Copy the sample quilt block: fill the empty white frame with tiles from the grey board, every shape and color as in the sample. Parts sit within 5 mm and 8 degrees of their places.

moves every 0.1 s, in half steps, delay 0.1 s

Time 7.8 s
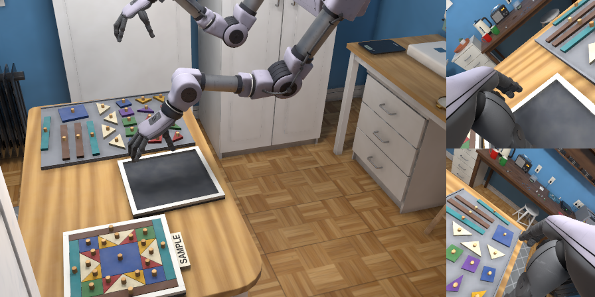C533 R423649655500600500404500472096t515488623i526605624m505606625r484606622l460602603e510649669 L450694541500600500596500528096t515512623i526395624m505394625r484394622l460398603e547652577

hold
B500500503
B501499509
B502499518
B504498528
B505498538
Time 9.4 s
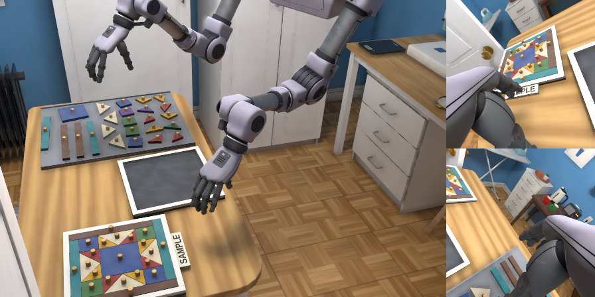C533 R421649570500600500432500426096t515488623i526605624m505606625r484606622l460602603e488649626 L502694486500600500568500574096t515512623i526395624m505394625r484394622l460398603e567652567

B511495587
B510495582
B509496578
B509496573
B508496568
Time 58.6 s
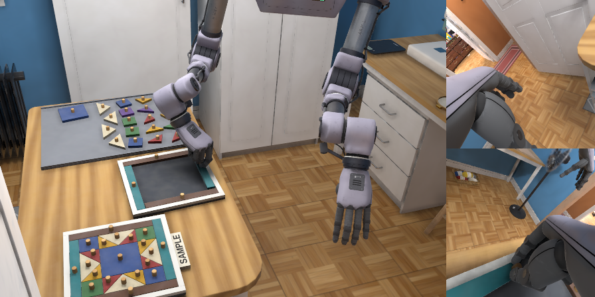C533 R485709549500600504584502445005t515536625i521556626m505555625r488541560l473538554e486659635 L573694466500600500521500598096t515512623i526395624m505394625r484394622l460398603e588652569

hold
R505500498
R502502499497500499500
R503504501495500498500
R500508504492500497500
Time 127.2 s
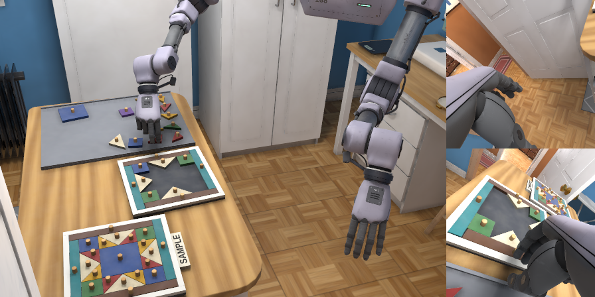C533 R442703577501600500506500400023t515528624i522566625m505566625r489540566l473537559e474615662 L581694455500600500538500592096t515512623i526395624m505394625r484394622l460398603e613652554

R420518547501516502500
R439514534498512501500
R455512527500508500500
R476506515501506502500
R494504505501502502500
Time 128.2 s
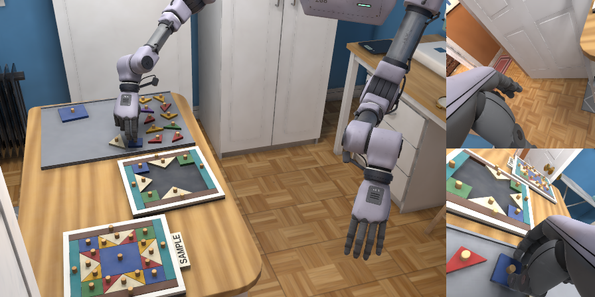C533 R428709585500600500496500400020t515529624i522565625m505564625r489540566l473537559e474618659 L581694455500600500538500592096t515512623i526395624m505394625r484394622l460398603e613652554

R500518500t500504500i500496500m500495500
Rt500504500i500496500m500495500
Rt500504500i500496500m500495500
R500500500t500504500i500496500m500495500
Rt500504500i500496500m500495500
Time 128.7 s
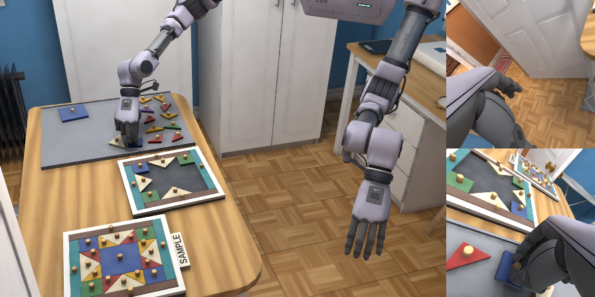C533 R428711585500600500496500400007t515535624i521559625m505556625r489540566l473537559e476621658 L581694455500600500538500592096t515512623i526395624m505394625r484394622l460398603e613652554

Rt500499500i500501500m500495500
Rt500503499i500499499m500499499
Rt500505498i500498499r500500498l500501498
Rm500500499r500500497l500500498
Rm500498499r500500497l500500497
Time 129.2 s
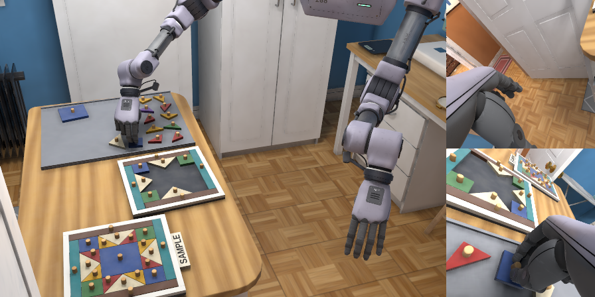C533 R428711585500600500496500400005t515536624i521559625m505554625r489540564l473538558e476621658 L581694455500600500538500592096t515512623i526395624m505394625r484394622l460398603e613652554

R500498500i500497499r500500497l500500498
R500488500r500501498
R500476500m500499500l500501499
R498458501
R501450497
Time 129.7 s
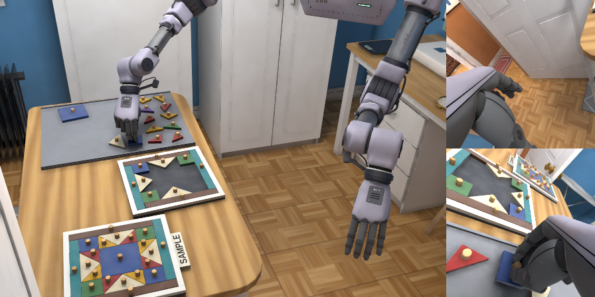C533 R428707585500600500496500400004t515536624i521558625m505553625r489541561l473539555e473615660 L581694455500600500538500592096t515512623i526395624m505394625r484394622l460398603e613652554

R509462487500498500500
R523482474
R542496457499496498500
R552494446499494498500
R562492433499492498500
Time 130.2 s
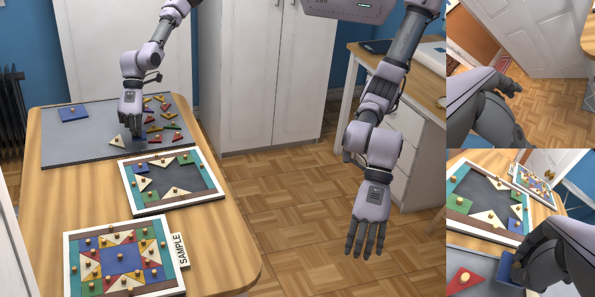C533 R435701577500600500499500400004t515536624i521558625m505553625r489541561l473539555e473614661 L581694455500600500538500592096t515512623i526395624m505394625r484394622l460398603e613652554

R568494427500490500500
R572496421498490501500
R570498422498490501500t501503499i500496499r500500499
R569498425500492500500
R573500423499492498500
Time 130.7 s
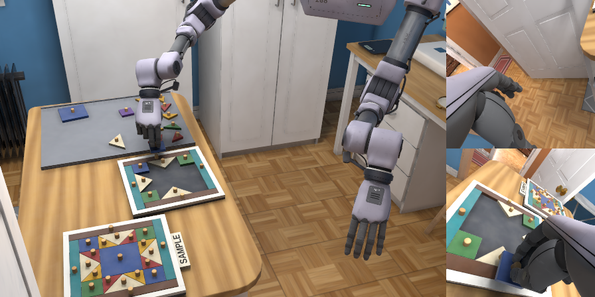C533 R453700559500600500507500400005t515536624i521558625m505553625r489541560l473539555e485634653 L581694455500600500538500592096t515512623i526395624m505394625r484394622l460398603e613652554

R573502423499490498500
R570504422500490500500
R569506425500492500500
R570510427500492500500
R565510431500492500500
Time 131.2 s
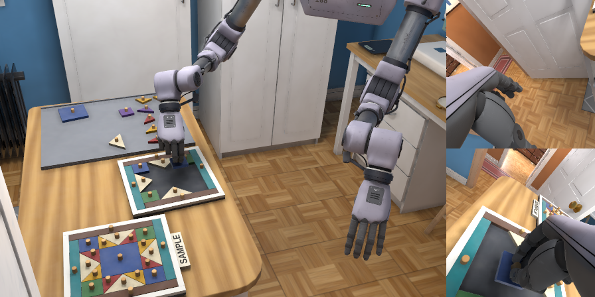C533 R471701540501600500515499401005t515536624i521558625m505553625r489541560l473539555e503653635 L581694455500600500538500592096t515512623i526395624m505394625r484394622l460398603e613652554

R559508436500492500500
R544506452500494500500
R533508465500496500500
R518520481
R506530493
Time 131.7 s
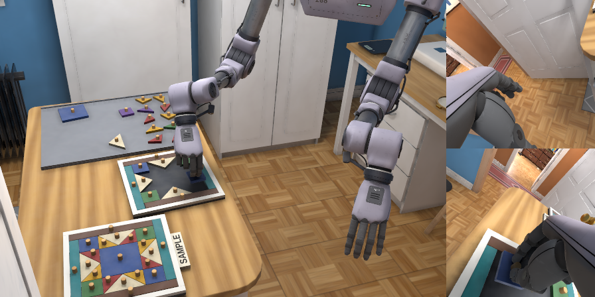C533 R482703528501600499519499402005t515536624i521558625m505553625r489541560l473539555e514658622 L581694455500600500538500592096t515512623i526395624m505394625r484394622l460398603e613652554

R501526502
hold
R500502500
hold
hold
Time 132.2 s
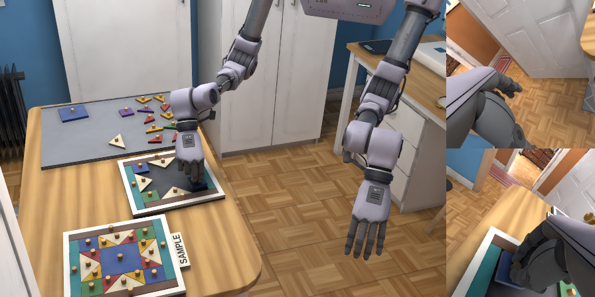C533 R482708528501600499519499402005t515536624i521558625m505553625r489541560l473539555e516658620 L581694455500600500538500592096t515512623i526395624m505394625r484394622l460398603e613652554

R497500499498506501500
R495504498498512501500
R497508499498510501500
R500512500
R500514500
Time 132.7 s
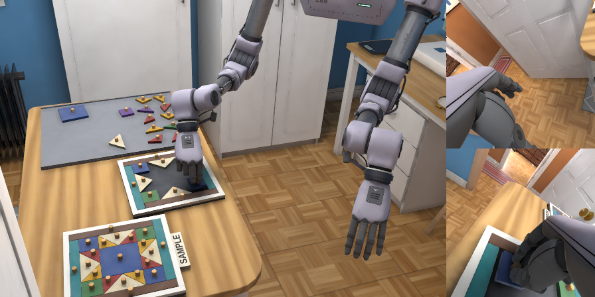C533 R482709528501600498513498401005t515536624i521558625m505553625r489541560l473539555e518659621 L581694455500600500538500592096t515512623i526395624m505394625r484394622l460398603e613652554

R499514498
R504508494
R509504491
R511502491
R510502493
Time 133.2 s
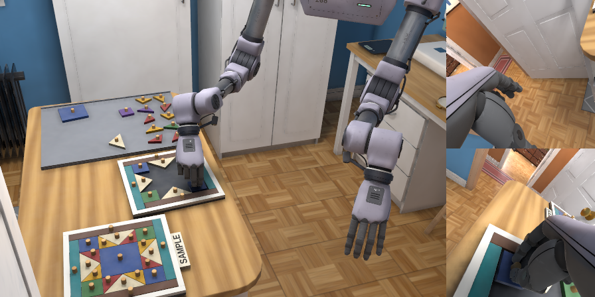C533 R483711527500600498513498401005t515536624i521558625m505553625r489541560l473539555e519659620 L581694455500600500538500592096t515512623i526395624m505394625r484394622l460398603e613652554

hold
R502502499
R500502500t502504499m500501500
hold
hold
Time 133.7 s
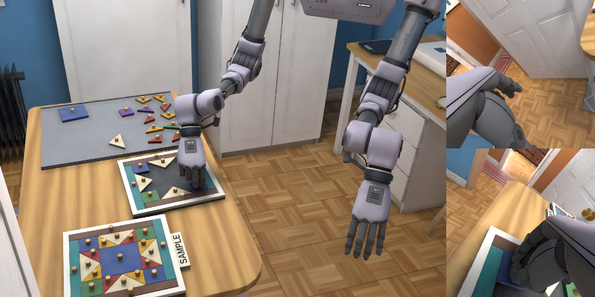C533 R483711526500600498513498401005t515535624i521558625m505553625r489541560l473539555e520659619 L581694455500600500538500592096t515512623i526395624m505394625r484394622l460398603e613652554

Rt500502500i500499500
Rt499500500i500499500m500499500
Ri500501500m500499500
Rt500499500m500501500
Ri500501500
Rt500498500i500502500m500502500
Rt500495500i500505500m500505500
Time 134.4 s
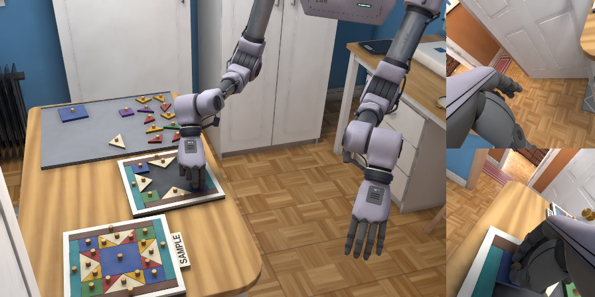C533 R483711526500600498513498401008t515534624i522559625m505554625r489541560l473539555e520659619 L581694455500600500538500592096t515512623i526395624m505394625r484394622l460398603e613652554

R500496500t500493500i501506500m500511500r500499503l500499502
R500492500r500499504l500499503
R500484500r500500504l500499503
R500476500t501500500i500501500r500500503l500500502
R496470502t500501500
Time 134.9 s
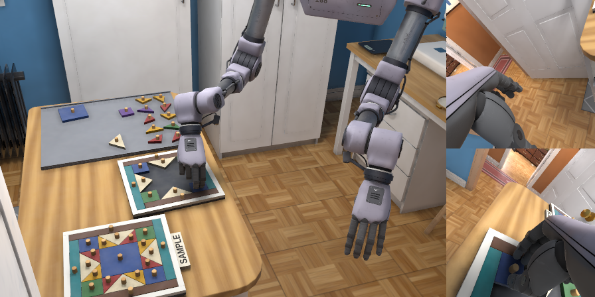C533 R484708526500600498513498401023t515527624i522565625m505565625r489540565l473538558e520659619 L581694455500600500538500592096t515512623i526395624m505394625r484394622l460398603e613652554

R485476511l500500501
R473486523
R456492539
R440492551
R427490562
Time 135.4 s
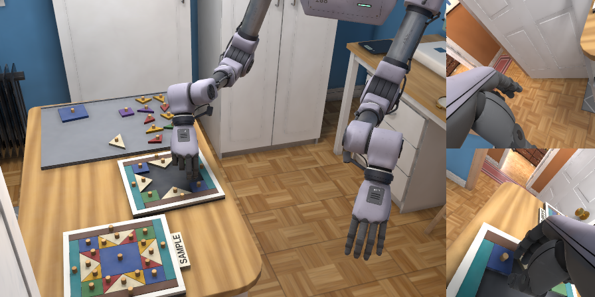C533 R477704531500600498513498401023t515528624i522566625m505565625r489540566l473538559e513658624 L581694455500600500538500592096t515512623i526395624m505394625r484394622l460398603e613652554

R420490567
R418492570502500499500
R416494571
R418496570
R419498569
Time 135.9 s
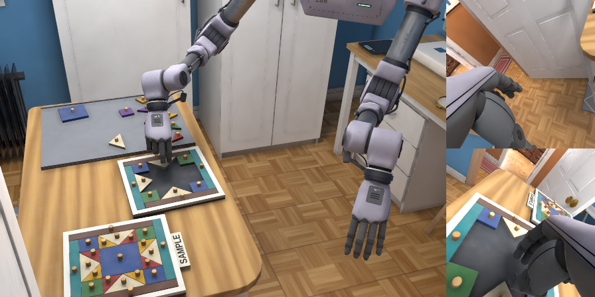C533 R456702549500600499514499401023t515528624i522566625m505565625r489540566l473538559e492645641 L581694455500600500538500592096t515512623i526395624m505394625r484394622l460398603e613652554

R419500569
R418502570
R419506569
R418508570501500502500
R417508568
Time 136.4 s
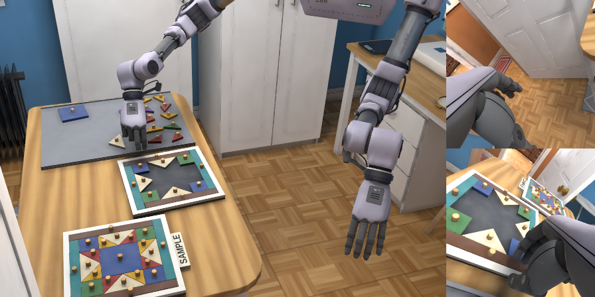C533 R435703566501600499514499401023t515528624i522566625m505565625r489540566l473538559e478629650 L581694455500600500538500592096t515512623i526395624m505394625r484394622l460398603e613652554

R420510567
R425512562
R434512558502500499500
R448508545
R462506533
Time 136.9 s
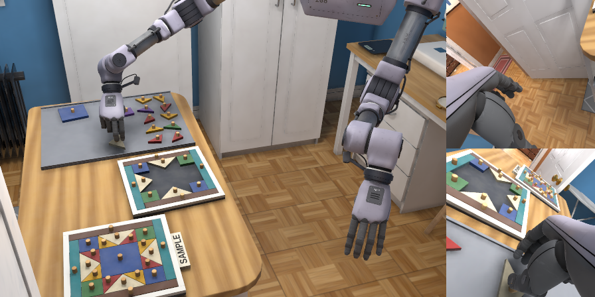C533 R415706583500600499514499401023t515528624i522566625m505565625r489540566l473538559e471623644 L581694455500600500538500592096t515512623i526395624m505394625r484394622l460398603e613652554

R480504518
R494502505
hold
hold
R500514500t500502500i500499500m500499500
R500528500501502502500t500505500i500496500m500496500
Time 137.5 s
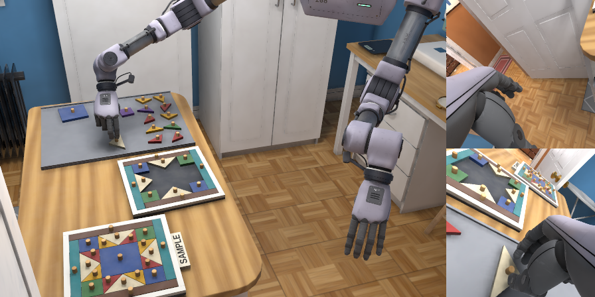C533 R412707585500600500514500401022t515528624i522566625m505565625r489540566l473538559e471624641 L581694455500600500538500592096t515512623i526395624m505394625r484394622l460398603e613652554

R501528497i500496500
R500518500t500504500i500495500m500496500
Rt500504500i500495500m500496500
Rt500504500i500495500m500496500
R500500500t500504500i500495500m500496500
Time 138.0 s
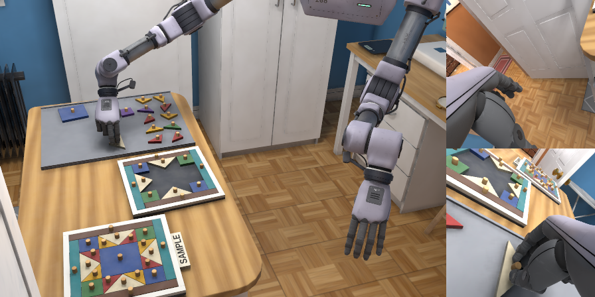C533 R412711585500600500513500401010t515535624i521559625m505559625r489540566l473538559e472626638 L581694455500600500538500592096t515512623i526395624m505394625r484394622l460398603e613652554

Rt500499500i500499500m500496500
Rt500499500m500496501
Rm500495500
Rt501503499i500498499m500500499
Rt501507498i500496499m500500498r500500499l500500499
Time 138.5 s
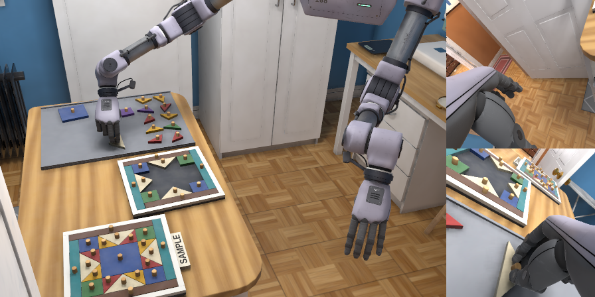C533 R412711585499600500513500401007t515534625i521558626m505553626r489540566l473538559e472626638 L581694455500600500538500592096t515512623i526395624m505394625r484394622l460398603e613652554

Ri500497499m500500499r500500497l500500498
R500498500t500505499l500500497
R500490500r500500497
R498476501i500496499r500501498l500501498
R498458501r500501498
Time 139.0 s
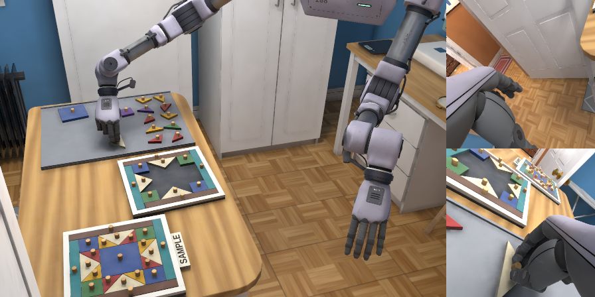C533 R412709585499600500513500401005t515536624i521558625m505554625r489540562l473538556e471625640 L581694455500600500538500592096t515512623i526395624m505394625r484394622l460398603e613652554

R501448497
R516462491
R530482480
R550496469
R561496459499500498500
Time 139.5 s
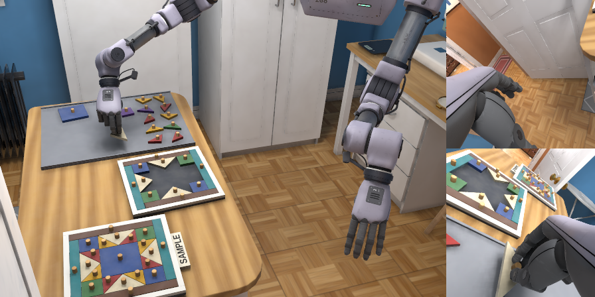C533 R417701582499600500513501401005t514536624i521557626m505554625r489541561l473538555e470619649 L581694455500600500538500592096t515512623i526395624m505394625r484394622l460398603e613652554

R577494452
R584494447
R588494443
R586496443497502499500
R586498443
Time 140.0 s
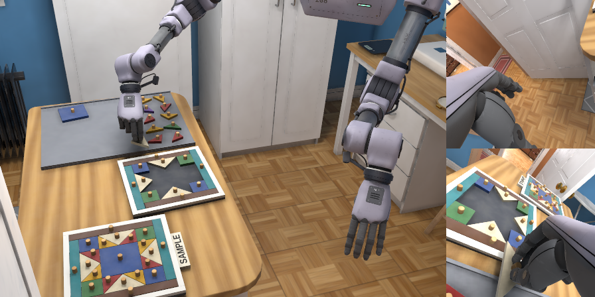C533 R438700568500600500512500401005t514536624i521557626m505554625r489541561l473538555e475622655 L581694455500600500538500592096t515512623i526395624m505394625r484394622l460398603e613652554

R585502446
R588504443
R588506443
R585506444
R585508444499500498500
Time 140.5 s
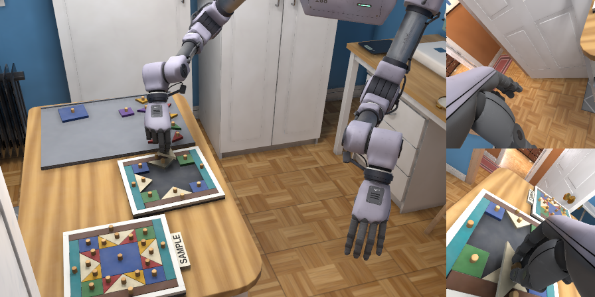C533 R459701556500600499512499401005t514536624i521557626m505554625r489541561l473538555e487636653 L581694455500600500538500592096t515512623i526395624m505394625r484394622l460398603e613652554

R580508449
R572508454500502500500
R556506464
R540510473
R520520486
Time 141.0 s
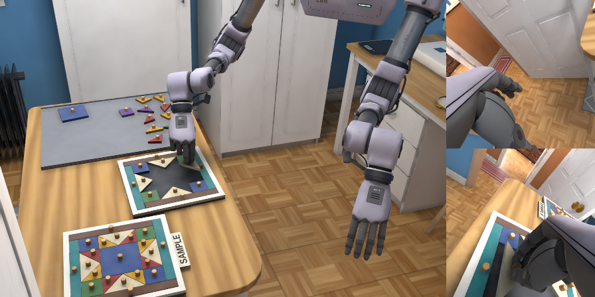C533 R477703544500600499511499401005t514536624i521557626m505554625r489541561l473538555e509654641 L581694455500600500538500592096t515512623i526395624m505394625r484394622l460398603e613652554

R506530495
R501524502
R500510500
hold
R500500500
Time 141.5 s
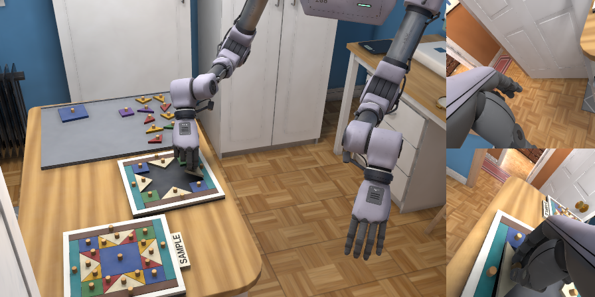C533 R478707543501600499511499401005t514536624i521557626m505554625r489541561l473538555e511655639 L581694455500600500538500592096t515512623i526395624m505394625r484394622l460398603e613652554

hold
R498502501500506500500
R497504499500510500500
R500506500500508500500
R500506500
R500508500
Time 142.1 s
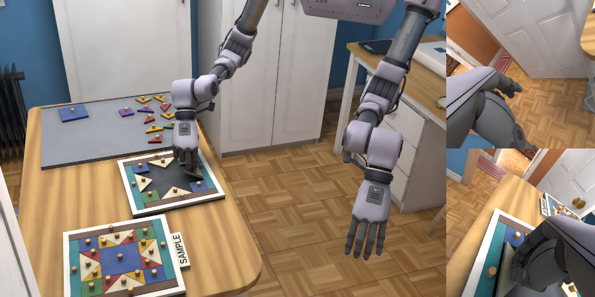C533 R478708543500600499506499400005t514536624i521557626m505554625r489541561l473538555e513656639 L581694455500600500538500592096t515512623i526395624m505394625r484394622l460398603e613652554

R500508500
R500510500
R500510500
R502506499
R503502501
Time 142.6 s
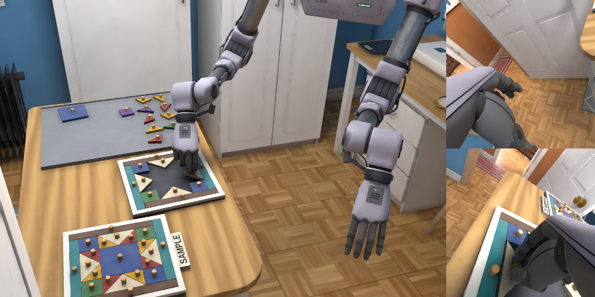C533 R478711543500600499506499400005t514536624i521557626m505554625r489541561l473538555e514656638 L581694455500600500538500592096t515512623i526395624m505394625r484394622l460398603e613652554

R503502501
R503502501
hold
R500502500
hold
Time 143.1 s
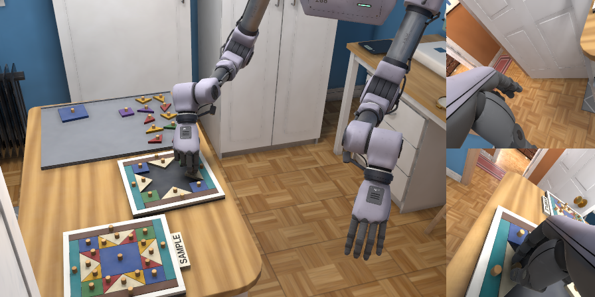C533 R479711543500600499506499400005t514536624i521557626m505554625r489541561l473538555e514656638 L581694455500600500538500592096t515512623i526395624m505394625r484394622l460398603e613652554

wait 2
Rt501502499i500498499m500500501
Rt500501500i500499500m500499500
Rt500499500i500501500m500501500
Ri500501500
Rt500499500i500501500m500502500
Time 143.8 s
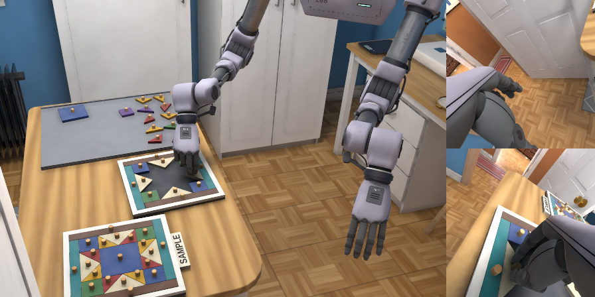C533 R479711543500600499506499400007t514534625i521558626m505555625r489541561l473538555e514656638 L581694455500600500538500592096t515512623i526395624m505394625r484394622l460398603e613652554

Rt500499500i500502500m500502500
Rt500495500i500505500m500505500
R501498502t500493500i501507500m500509500r500499503l500499502
R500492500t501495500m500508500r500499504l500499503
R500484500r500500504
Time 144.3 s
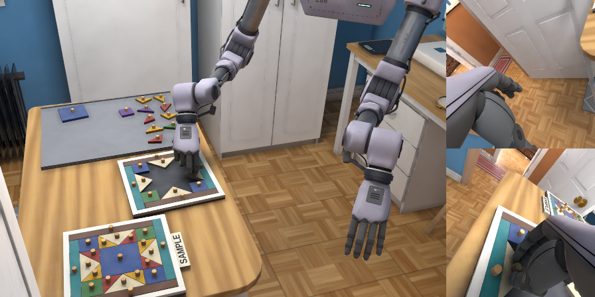C533 R479711544500600499506499400022t514528625i522565626m505564625r489540563l473538557e514656638 L581694455500600500538500592096t515512623i526395624m505394625r484394622l460398603e613652554

R500476500l500500502
R500468500
R500464500r500500501
R499464498503500501500
R500480500
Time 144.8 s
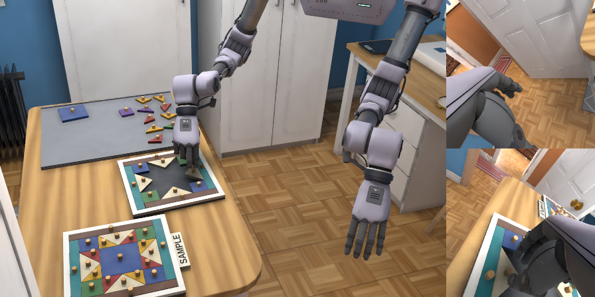C533 R479703544500600500506500400023t515528625i522566626m505566625r489540566l473538559e512655640 L581694455500600500538500592096t515512623i526395624m505394625r484394622l460398603e613652554

R500492500
hold
R500500500
B500500499
B500509492
B501524479
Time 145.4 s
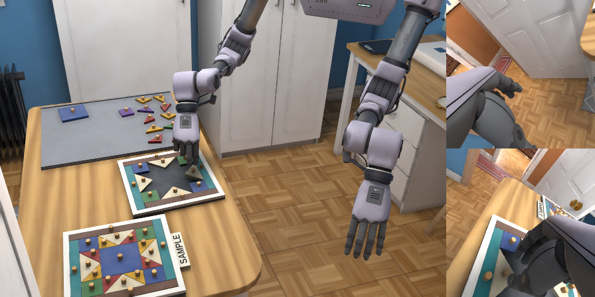C533 R479702544500600500506500400023t515528625i522566626m505566625r489540566l473538559e512655640 L580694455500600500539500592096t515512623i526395624m505394625r484394622l460398603e613652553

B502540465
B503550456
B503553454
B503548458
B502533471
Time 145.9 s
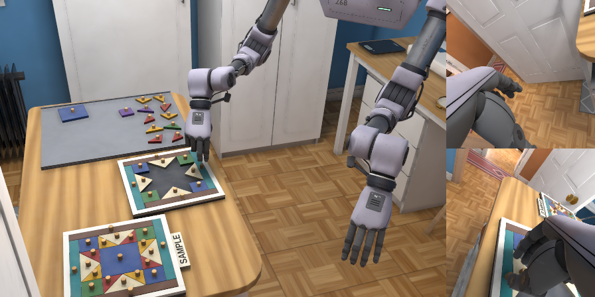C533 R491702550500600500492500400023t515528625i522566626m505566625r489540566l473538559e538655641 L580694448500600500551500586096t515512623i526395624m505394625r484394622l460398603e626652540

B501515486
hold
hold
hold
hold
